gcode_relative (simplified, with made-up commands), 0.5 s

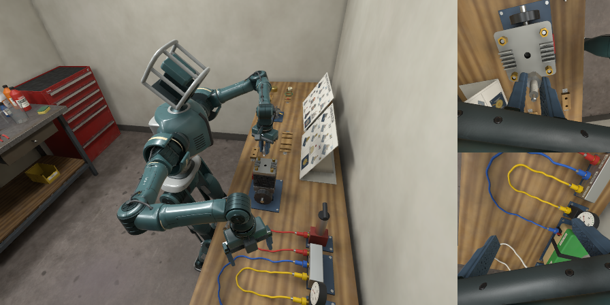R 453 -484 308, 12 -1 -99, 82 57 9, 110. L 406 31 285, 0 1 -100, -92 39 1, 20. Base. Camera 548 -825 992, -27 73 -63, 96 28 -9

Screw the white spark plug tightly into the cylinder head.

T2 G91 G1 X5.8 Y-17.8 Z-16.2 A-0.1 B0.2 C7.0 S13.9
